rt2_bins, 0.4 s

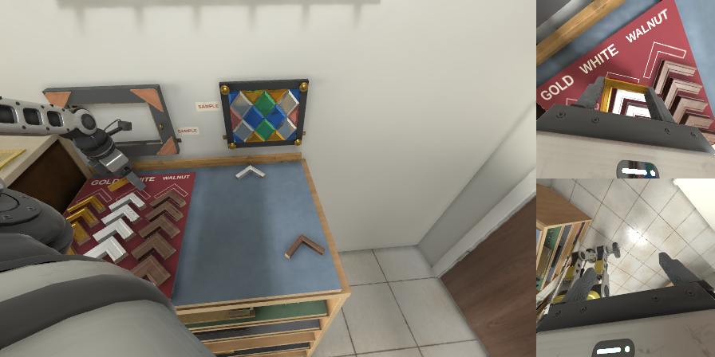R 273 -375 360, 0 0 -100, 0 -100 0, 110. L 281 648 89, 23 -2 -97, -7 -100 0, 71. Base. Head 35 43. Camera 108 48 545, 60 42 -68, 57 -82 0

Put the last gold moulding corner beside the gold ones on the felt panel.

0 128 128 128 128 128 128 0 84 181 124 129 129 127 114 128 128 128 128 128
